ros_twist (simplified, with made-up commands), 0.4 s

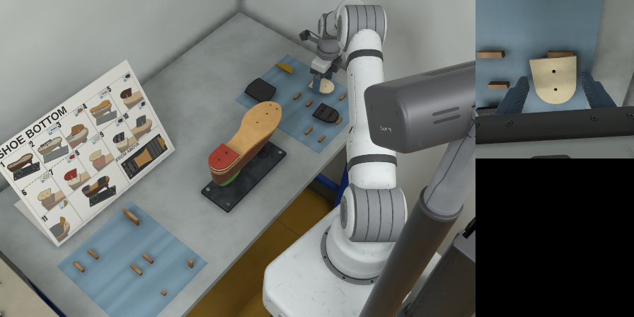R 550 -444 24, -1 0 -100, 22 -98 0, 72. Base. Camera -173 576 1272, 44 -40 -80, -67 -74 1

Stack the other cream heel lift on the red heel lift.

twist: {linear: {x: 0.000, y: 0.000, z: 0.000}, angular: {x: 0.00, y: 0.00, z: 0.00}}
gripper: {position: 0.050}
cmd_vel: {linear: {x: 0.000, y: 0.000}, angular: {z: 0.000}}
